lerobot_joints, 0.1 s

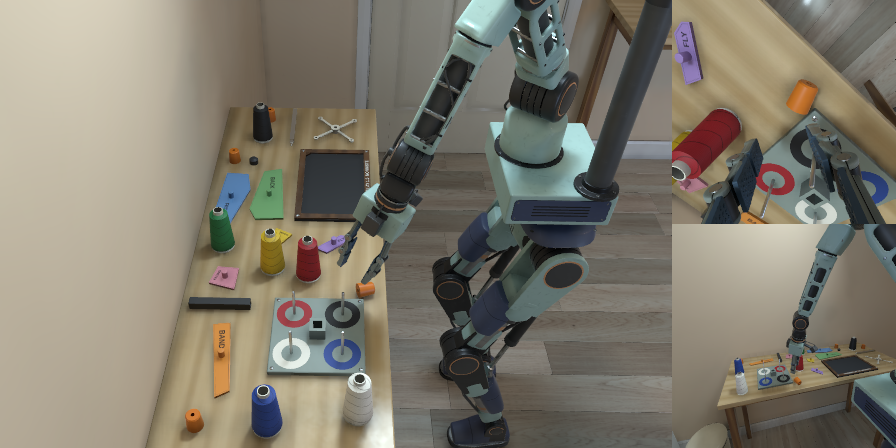R joints -50 29 -11 126 -30 13 13, 409 248 97, 31 0 -95, -80 55 -26, 50. Torso joints 391. Base. Camera 446 1174 1057, 1 -74 -67, -100 -1 1
{"j1.pos": -50.3, "j2.pos": 29.2, "j3.pos": -11.2, "j4.pos": 126.2, "j5.pos": -29.7, "j6.pos": 13.0, "j7.pos": 12.6, "grip.pos": 36, "t1.pos": 391.4, "forward.pos": 0.0, "left.pos": 0.0, "turn_left.pos": 0.0}

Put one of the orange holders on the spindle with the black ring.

{"j1.pos": -50.6, "j2.pos": 28.7, "j3.pos": -12.2, "j4.pos": 127.7, "j5.pos": -25.8, "j6.pos": 10.7, "j7.pos": 17.6, "grip.pos": 36, "t1.pos": 391.4, "forward.pos": 0.0, "left.pos": -0.1, "turn_left.pos": 0.0}
